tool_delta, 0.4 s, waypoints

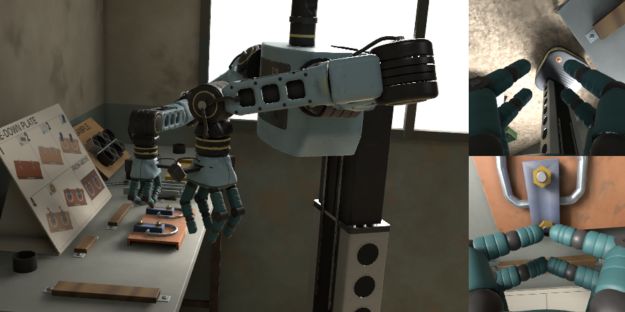R -207 511 1476, 0 100 0, -16 0 -99, 4, tips 19 -10 109, 19 10 110, -19 6 107, -19 -6 108. L -25 375 987, 1 100 -1, -70 1 72, 33, tips 19 25 131, 19 -25 131, -19 -25 131, -19 25 131. Base. Camera 546, 1 24 97, 100 -4 0

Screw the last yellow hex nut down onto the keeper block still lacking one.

R510483501499500629496t500503498i500492494m500497498r500503498 L500500500500500500501t500500500i500500500m500499500r500500500 B500500500
